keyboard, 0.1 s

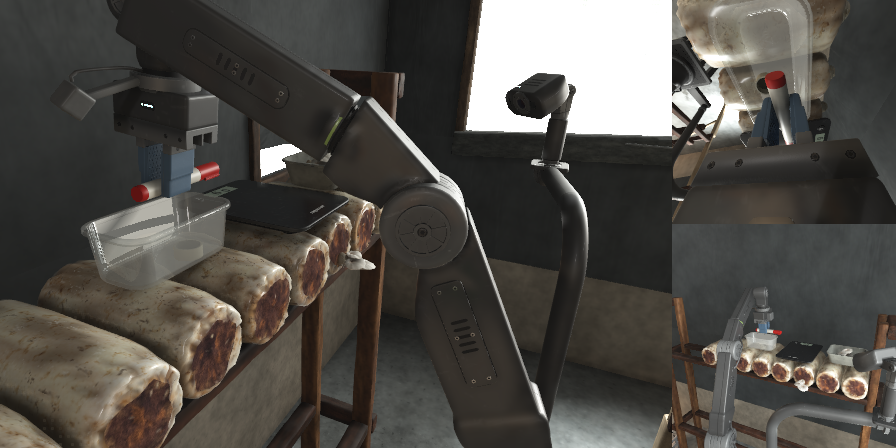R -187 143 506, -11 99 4, -92 -12 37, 17. Camera 342, 1 35 94, 100 -3 0

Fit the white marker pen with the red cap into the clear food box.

> a4 s10 x3
